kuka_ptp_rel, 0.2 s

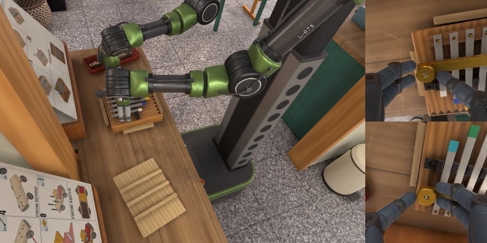R joints -14 11 80 -40 -89 -92, 536 -181 85, -1 1 -100, -27 96 1, 28, tips 0 -23 144, 12 22 146, -12 22 146. L joints -17 18 70 39 -86 92, 533 7 86, -1 1 -100, -24 -97 -1, 29, tips 0 24 144, 12 -22 146, -12 -23 146. Torso joints 814. Base. Camera 618 556 808, -30 -51 -81, -92 36 12

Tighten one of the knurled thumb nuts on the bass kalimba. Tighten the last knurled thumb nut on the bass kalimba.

R: PTP_REL {A1 1.13, A2 -3.27, A3 4.02, A4 4.48, A5 11.49, A6 -17.05}
R: GRIP(31.0)
R: SET_thumb({thumb_x 0.0, thumb_y -1.3, thumb_z 0.5})
R: SET_index({index_x 0.0, index_y 1.7, index_z 0.5})
R: SET_middle({middle_x 0.0, middle_y 2.9, middle_z 0.6})
L: PTP_REL {A1 -1.18, A2 -3.47, A3 4.75, A4 -5.00, A5 11.21, A6 17.53}
L: GRIP(32.9)
L: SET_thumb({thumb_x 0.0, thumb_y 1.2, thumb_z 1.0})
L: SET_index({index_x 0.0, index_y -0.9, index_z 0.0})
